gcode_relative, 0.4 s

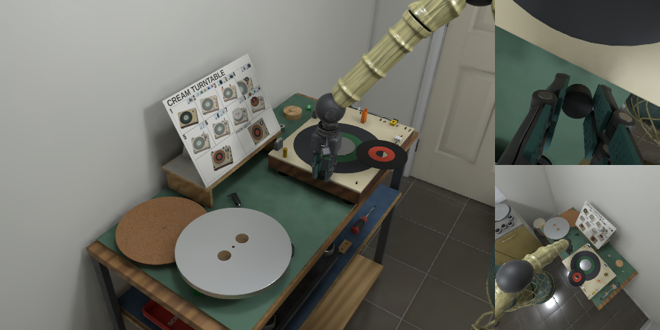R 716 50 137, 1 1 -100, -93 -37 -1, 27. Base. Camera -3 988 1042, 60 -52 -60, -66 -75 -1

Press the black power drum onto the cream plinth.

G91 G1 X-62.0 Y-66.0 Z33.2 A0.0 B0.0 C0.0 S0.0
